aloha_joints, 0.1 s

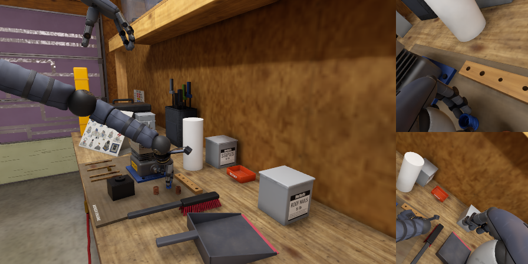R joints 126 8 -83 97 -90 97 -91, 435 73 573, 0 0 -100, 100 0 0, 96, tips 15 -12 123, 21 106 124, 4 106 125, -13 107 122, -28 104 102. L joints 67 8 -107 39 50 -68 112, 670 202 44, 0 0 -100, -50 -86 0, 18, tips 15 -29 124, 24 -61 126, 7 -63 125, -10 -40 66, -21 -39 59. Torso joints 888. Base. Camera 290 -642 482, 52 82 -23, 85 -53 1
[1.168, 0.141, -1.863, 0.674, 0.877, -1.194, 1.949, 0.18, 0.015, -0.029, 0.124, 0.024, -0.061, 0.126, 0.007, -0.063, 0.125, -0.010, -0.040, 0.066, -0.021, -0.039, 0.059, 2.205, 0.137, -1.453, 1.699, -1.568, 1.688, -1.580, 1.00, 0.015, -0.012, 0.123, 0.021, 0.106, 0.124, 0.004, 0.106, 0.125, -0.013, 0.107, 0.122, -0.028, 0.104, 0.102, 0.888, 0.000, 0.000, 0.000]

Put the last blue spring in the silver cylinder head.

[1.176, 0.150, -1.861, 0.695, 0.876, -1.205, 1.954, 0.01, 0.016, -0.041, 0.121, 0.023, -0.057, 0.124, 0.006, -0.058, 0.123, -0.010, -0.040, 0.063, -0.021, -0.039, 0.058, 2.205, 0.137, -1.452, 1.699, -1.568, 1.688, -1.579, 1.00, 0.015, -0.012, 0.123, 0.021, 0.106, 0.124, 0.004, 0.106, 0.125, -0.013, 0.107, 0.122, -0.028, 0.104, 0.102, 0.888, 0.000, 0.000, 0.000]
